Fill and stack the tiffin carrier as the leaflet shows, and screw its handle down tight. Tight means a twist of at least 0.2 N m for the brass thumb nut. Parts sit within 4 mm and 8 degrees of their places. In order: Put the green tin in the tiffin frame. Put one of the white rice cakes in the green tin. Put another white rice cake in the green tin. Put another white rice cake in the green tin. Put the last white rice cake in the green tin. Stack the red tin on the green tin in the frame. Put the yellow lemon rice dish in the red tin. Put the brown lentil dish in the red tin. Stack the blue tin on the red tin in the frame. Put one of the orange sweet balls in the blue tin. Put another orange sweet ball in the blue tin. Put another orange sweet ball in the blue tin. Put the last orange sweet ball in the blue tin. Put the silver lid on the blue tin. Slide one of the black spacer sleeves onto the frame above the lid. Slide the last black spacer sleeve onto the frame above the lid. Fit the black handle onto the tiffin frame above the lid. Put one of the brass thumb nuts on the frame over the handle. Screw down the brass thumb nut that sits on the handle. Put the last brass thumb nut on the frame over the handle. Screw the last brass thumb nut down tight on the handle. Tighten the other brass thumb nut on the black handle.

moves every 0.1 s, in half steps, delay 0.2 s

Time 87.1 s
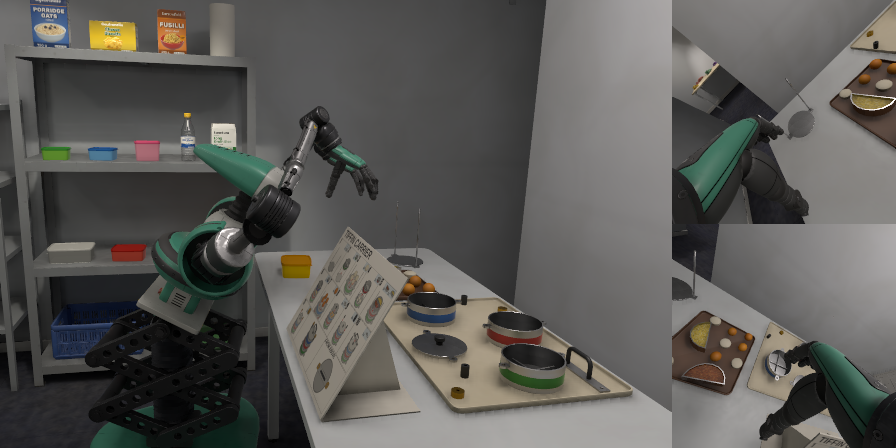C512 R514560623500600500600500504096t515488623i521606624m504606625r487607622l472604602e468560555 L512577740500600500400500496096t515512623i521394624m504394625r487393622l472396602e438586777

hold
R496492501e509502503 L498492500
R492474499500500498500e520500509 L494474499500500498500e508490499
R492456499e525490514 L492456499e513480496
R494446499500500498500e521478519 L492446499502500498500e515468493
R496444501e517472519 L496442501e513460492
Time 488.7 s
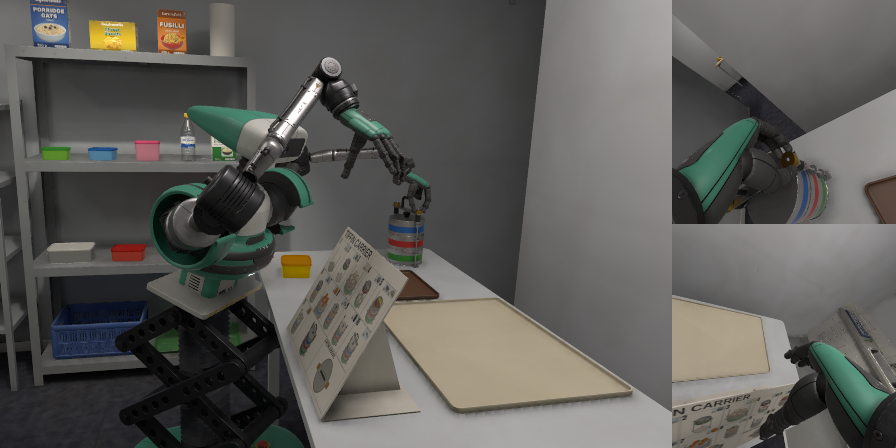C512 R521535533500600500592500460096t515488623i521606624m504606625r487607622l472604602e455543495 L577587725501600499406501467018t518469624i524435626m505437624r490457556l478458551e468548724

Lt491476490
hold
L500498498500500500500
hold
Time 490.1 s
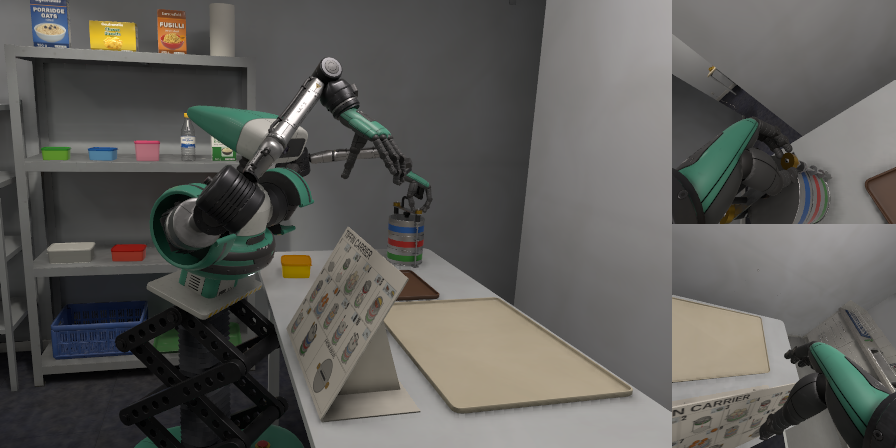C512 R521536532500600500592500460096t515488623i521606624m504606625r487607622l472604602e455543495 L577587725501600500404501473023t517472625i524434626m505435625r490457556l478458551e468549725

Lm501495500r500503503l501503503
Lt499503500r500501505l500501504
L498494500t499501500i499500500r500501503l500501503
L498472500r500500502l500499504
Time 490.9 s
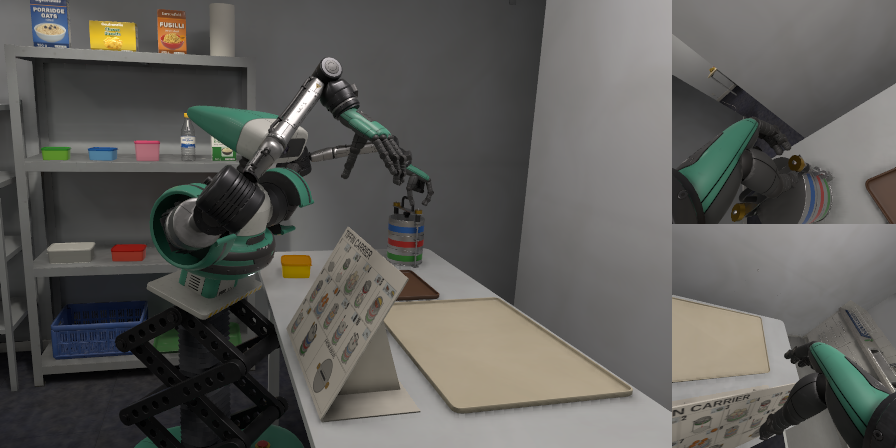C512 R521536532500600500592500460096t515488623i521606624m504606625r487607622l472604602e455543495 L576579725501600500404501474032t515477625i523430626m506429625r490459562l478461558e469549724

L407452536498538500500t500509500i500491500m500491500r500500502
L394468542500546500500r500500502
L388476545500546500500i500497500
L390482543500546502500
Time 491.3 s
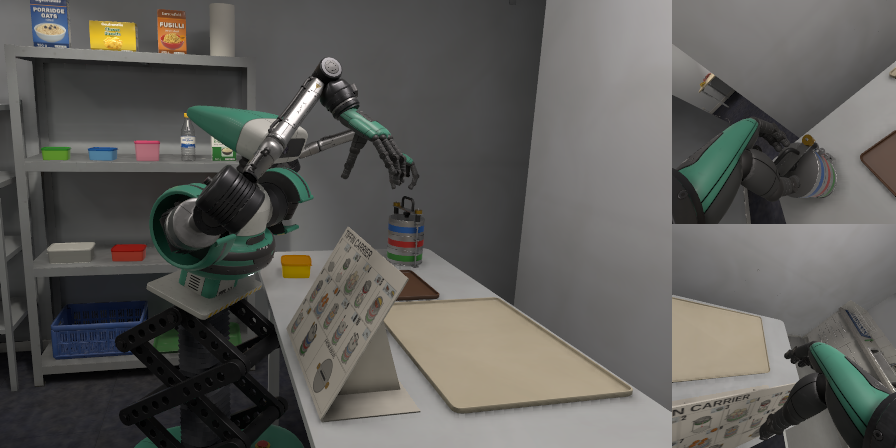C512 R521535532500600500592500460096t515488623i521606624m504606625r487607622l472604602e455543495 L557566733501600500400501496050t515485625i523421626m506420625r490459565l479461560e455551725

L395486540498546502500t500501500
L405492538498546502500
L415496535500544502500
L428502528500528502500
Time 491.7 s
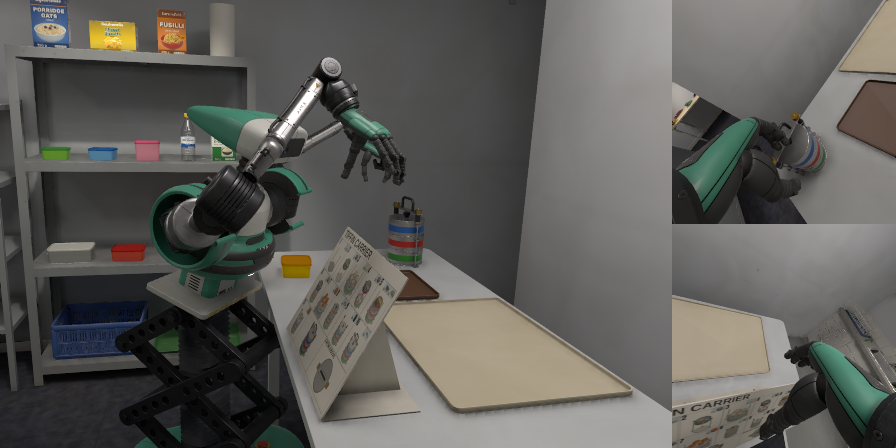C512 R521536532500600500592500460096t515488623i521606624m504606625r487607622l472604602e455543495 L537563741502600499403502525052t515486625i523420626m506420625r490459566l479461560e446556724

L439508524
L456516517
L473520511
L488514504
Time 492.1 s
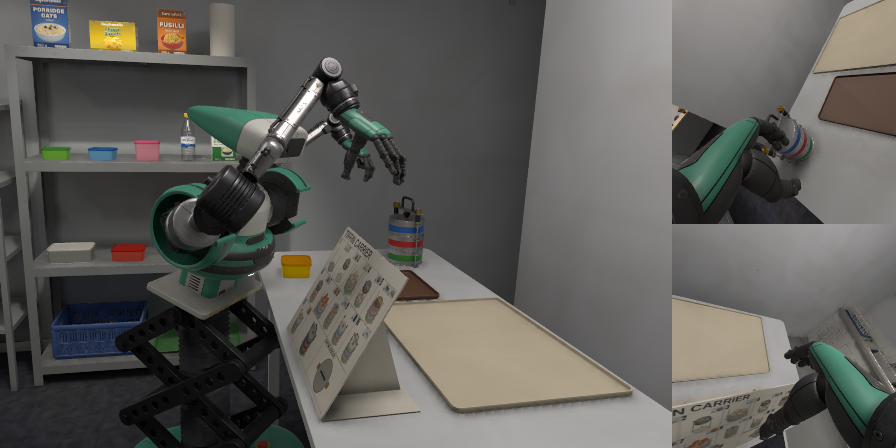C512 R521535532500600500592500460096t515488623i521606624m504606625r487607622l472604602e455543495 L522564747501600500408501540052t515487625i523420626m506420625r490459566l479461560e440561723

hold
hold
hold
hold
hold
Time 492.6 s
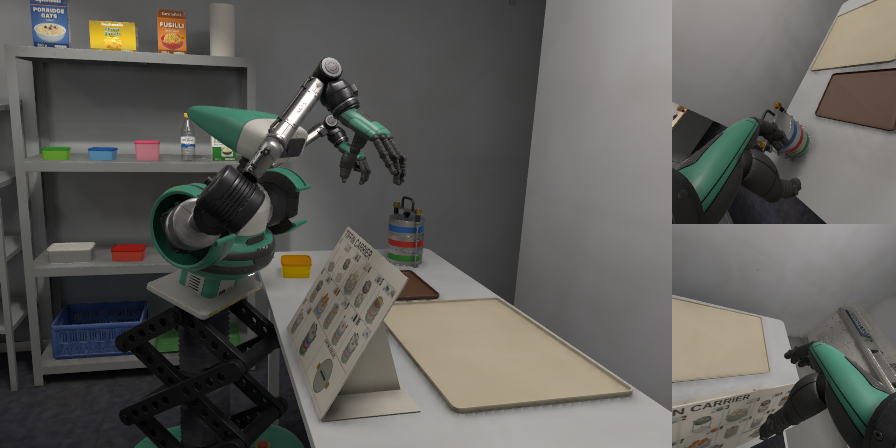C512 R521536532500600500592500460096t515488623i521606624m504606625r487607622l472604602e455543495 L520566747501600500408501540052t515487625i523420626m506420625r490459566l479461560e439562723

hold
hold
L500500500500502500500
hold
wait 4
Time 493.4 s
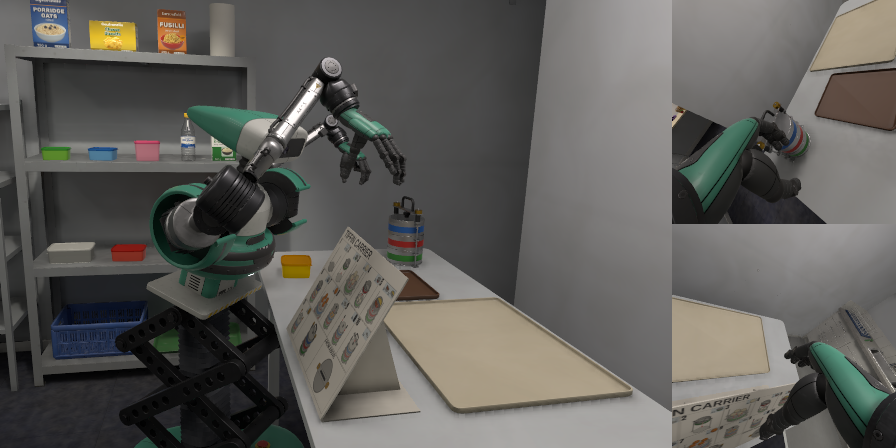C512 R521536532500600500592500460096t515488623i521606624m504606625r487607622l472604602e455543495 L520566747501600500409501541052t515487625i523420626m506420625r490459566l479461560e439562723

hold
hold
hold
hold
